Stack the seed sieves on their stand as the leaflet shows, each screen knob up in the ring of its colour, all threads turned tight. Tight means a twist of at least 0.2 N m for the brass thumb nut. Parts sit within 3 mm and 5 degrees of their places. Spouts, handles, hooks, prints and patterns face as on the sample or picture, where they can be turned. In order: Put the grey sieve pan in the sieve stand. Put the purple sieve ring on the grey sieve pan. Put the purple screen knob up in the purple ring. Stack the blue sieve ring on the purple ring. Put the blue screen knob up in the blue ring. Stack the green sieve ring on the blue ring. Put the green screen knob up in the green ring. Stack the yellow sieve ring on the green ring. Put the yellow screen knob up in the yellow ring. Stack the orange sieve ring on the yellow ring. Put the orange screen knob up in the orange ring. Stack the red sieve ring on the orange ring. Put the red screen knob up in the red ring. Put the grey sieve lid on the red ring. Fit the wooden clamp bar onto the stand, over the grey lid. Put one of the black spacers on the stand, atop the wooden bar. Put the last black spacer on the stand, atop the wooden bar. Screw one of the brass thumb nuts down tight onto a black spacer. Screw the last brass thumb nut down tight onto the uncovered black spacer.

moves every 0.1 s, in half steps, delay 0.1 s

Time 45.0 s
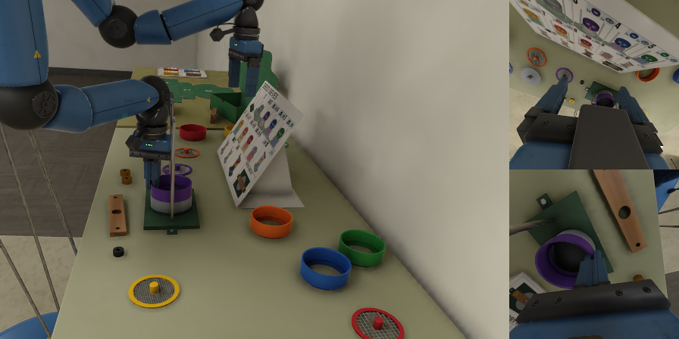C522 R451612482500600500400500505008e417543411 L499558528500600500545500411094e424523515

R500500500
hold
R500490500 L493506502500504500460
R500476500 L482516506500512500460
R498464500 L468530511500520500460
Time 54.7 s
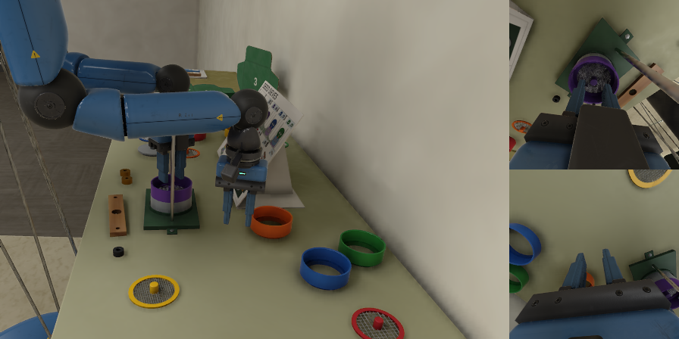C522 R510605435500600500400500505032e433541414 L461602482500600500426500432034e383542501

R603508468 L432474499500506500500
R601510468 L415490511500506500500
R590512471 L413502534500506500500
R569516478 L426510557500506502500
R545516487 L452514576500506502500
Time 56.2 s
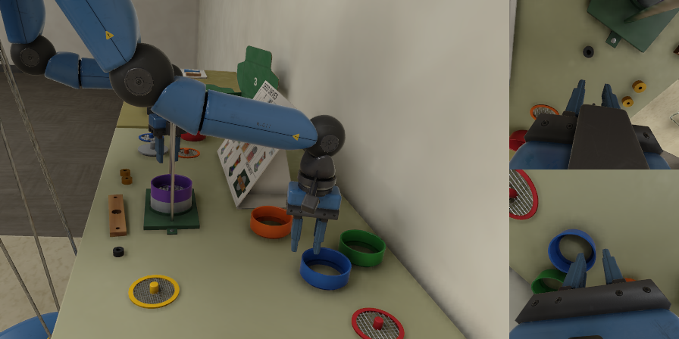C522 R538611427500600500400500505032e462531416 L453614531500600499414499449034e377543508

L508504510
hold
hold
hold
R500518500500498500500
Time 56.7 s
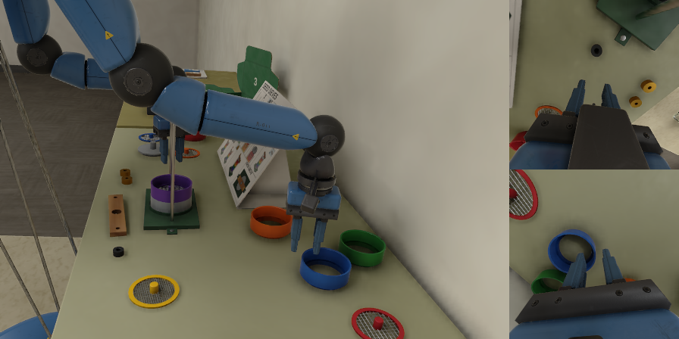C522 R538611427500600500400500505032e462531416 L453614532500600500414500449034e378542508

R500538500
R500542500
R500536500500500500468
R500524500
R498514500
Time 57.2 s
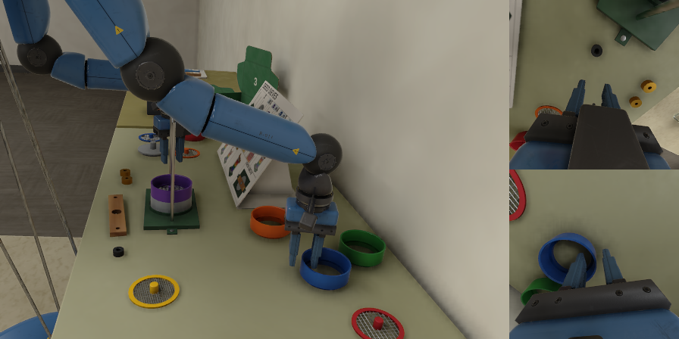C522 R538620427500600500400500504032e467528416 L453614532500600500414500449034e378542508

hold
hold
hold
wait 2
R500500500
hold
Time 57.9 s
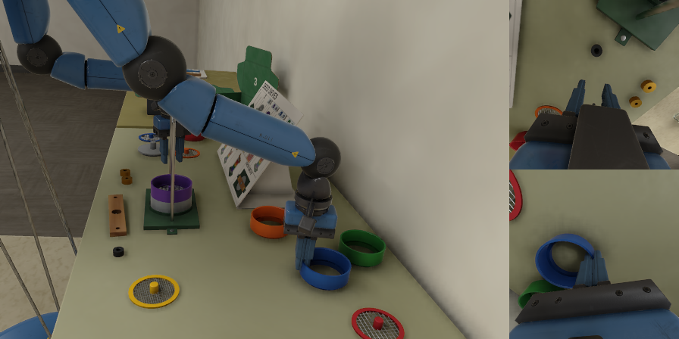C522 R538621427500600500400500504004e467528416 L453614532500600500414500449034e378542508

hold
R500480500
R498460501
R486448515
R467442531
R448448549
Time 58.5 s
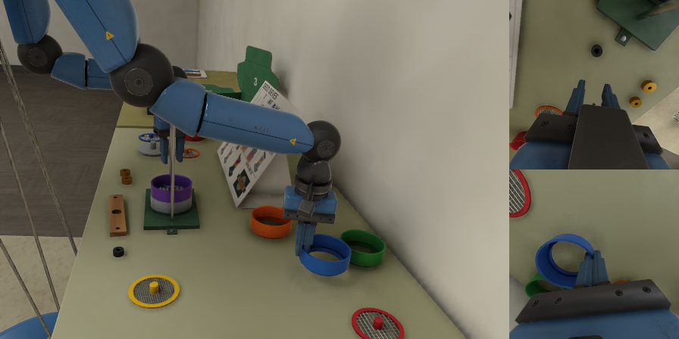C522 R535610430500600500400500504004e458533417 L453614532500600500414500449034e378542508

R435460562
R429468569
R429470569
R429472569
R429472569502500500500
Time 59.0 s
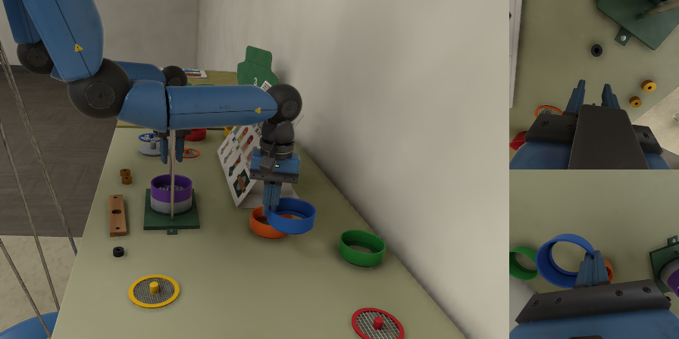C522 R516601448500600500400500504004e442539419 L453614532500600500414500449034e378542508

R427470568
R427470568
R425470568
R426468566
R423468559
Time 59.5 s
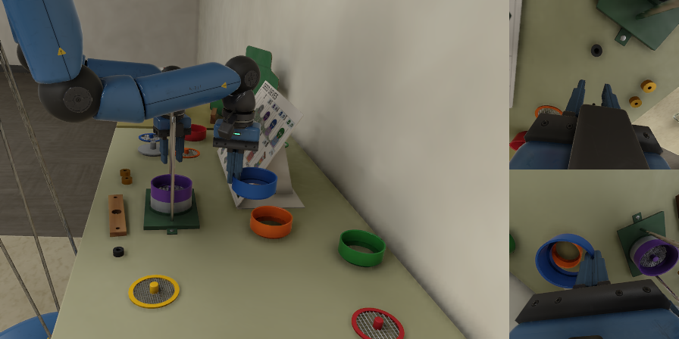C522 R496592466501600500400501504004e431541419 L453614532500600500414500449034e378542508

R416472553
R410476545
R406482538
R403496531
R402510527
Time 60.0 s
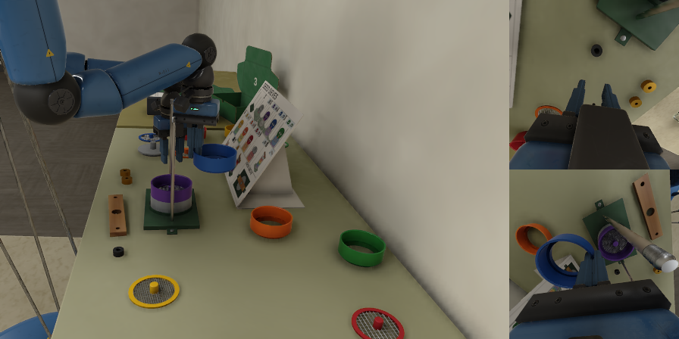C522 R471587478501600500400501504004e422543416 L453614532500600500414500449034e378542508

R405528523
R415542520
R437550513
R463548507
R483534504500502500500
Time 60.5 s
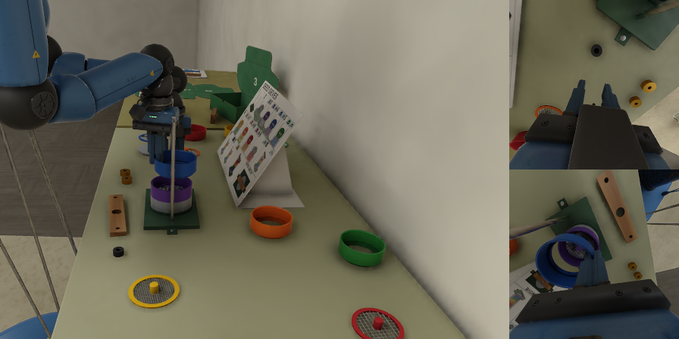C522 R452597482500600500400500504004e417543410 L453614532500600500414500449034e378542508

R493516502
R498506501
hold
hold
hold
R500508500
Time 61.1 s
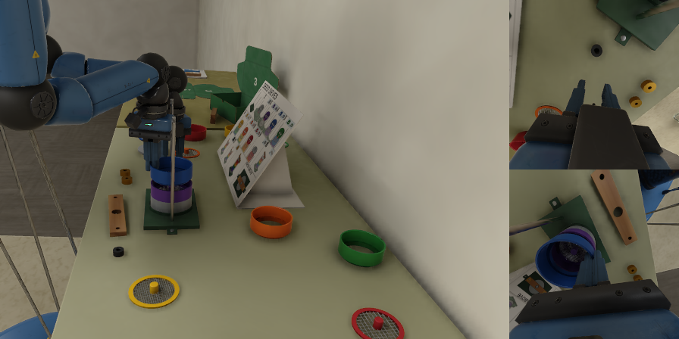C522 R451600482500600500400500505004e417543410 L453614532500600500414500449034e378542508

R502516500
R501518502
R500516500
R500512500
R500508500
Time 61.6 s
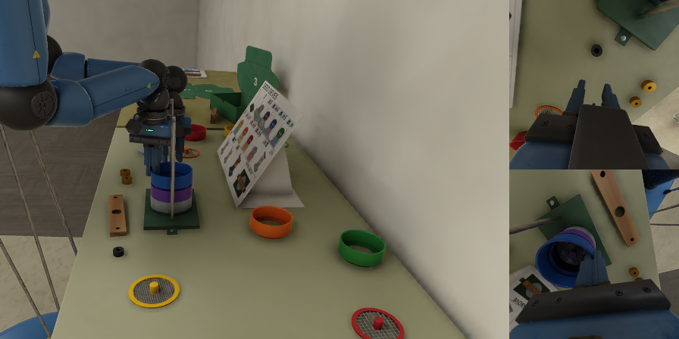C522 R451604482500600500400500505004e417543410 L453614532500600500414500449034e378542508

hold
hold
R500504500500500502518
hold
hold
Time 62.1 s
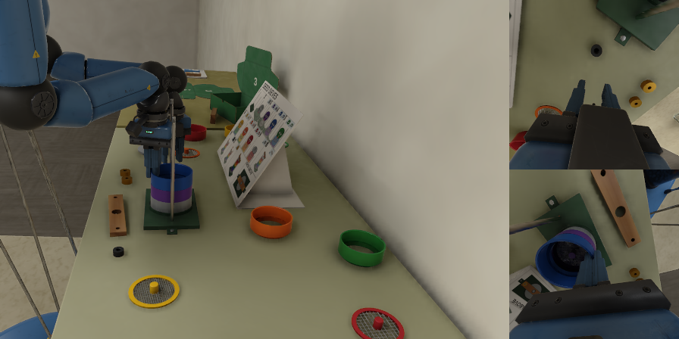C522 R451604483500600500400500505004e417543410 L453614532500600500414500449034e378542508

hold
hold
R500498500
R498490500 L495498511500500500508
R498474500 L488496532
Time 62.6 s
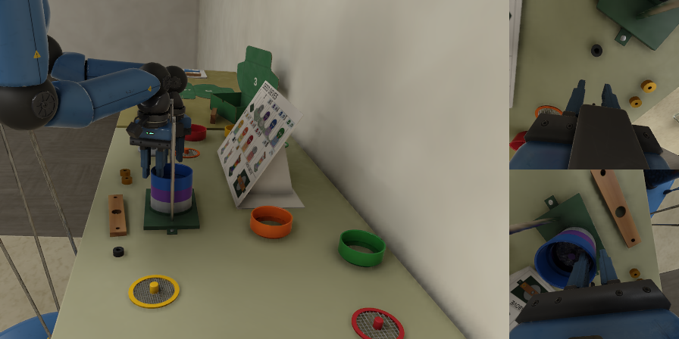C522 R451604483500600500400500505022e417543410 L453614532500600500414500449034e378542508

R500464500 L478494556
R500458500 L467492580
R513454499 L462490593
R536452495 L458490599
R562452491500502500500 L458490601
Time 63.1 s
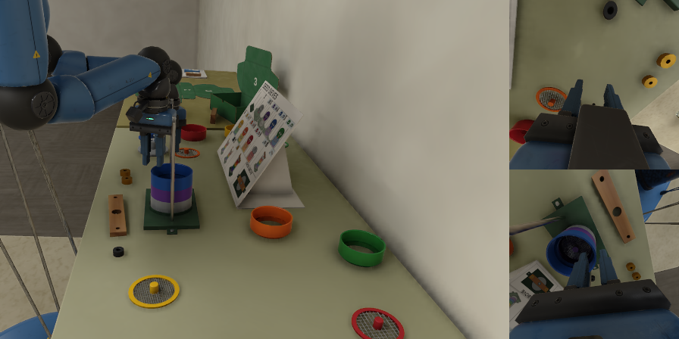C522 R453594482500600500400500505022e418543411 L445612552500600499414500449042e377542511

R580456485 L460490601
R590464479 L460492601
R593470476 L460492601
R589476467 L458494601
R584482455 L458496601
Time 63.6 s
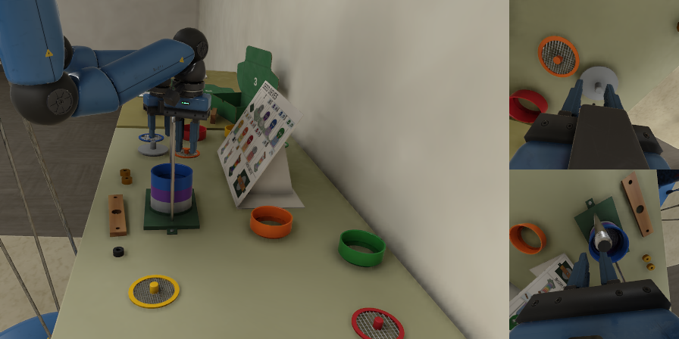C522 R476583477499600500400499506022e426542419 L433610580500600499414500449042e381540522

R577488441 L460498601
R568492428 L460500601
R557496424 L463506588
R548496425 L473514567
R538496433 L483516543
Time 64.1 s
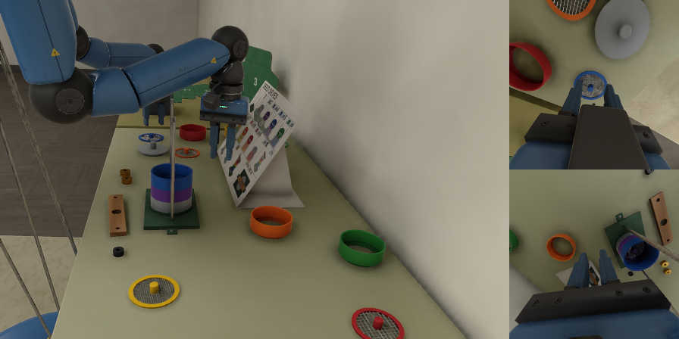C522 R495580459499600500400499506022e430542417 L422611606500600499414500449042e385535539

R527496451 L491512520
R516498471 L497506505
R507500487500498500500 L500502500
hold
hold
